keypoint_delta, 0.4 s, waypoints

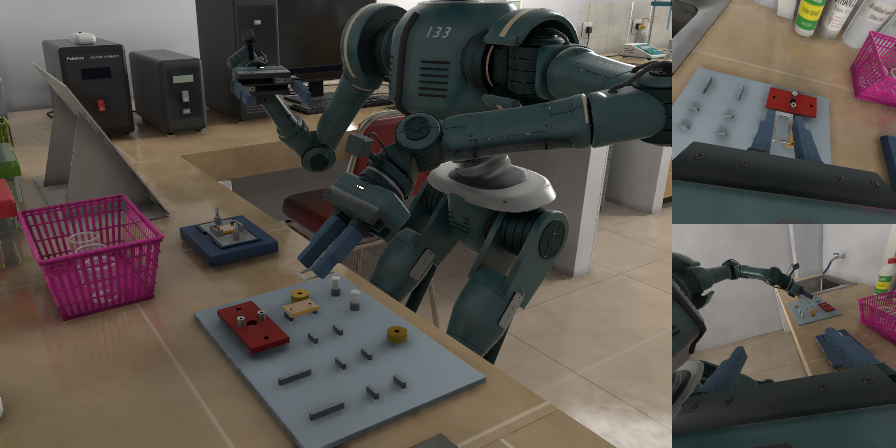R -115 206 1225, 41 20 -89, -90 -3 -43, 110. L -29 325 714, -66 63 -41, -52 0 85, 25. Base. Camera 421, 0 36 93, 100 1 0

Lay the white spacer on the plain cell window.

R500500500 L428500627503501497499501505
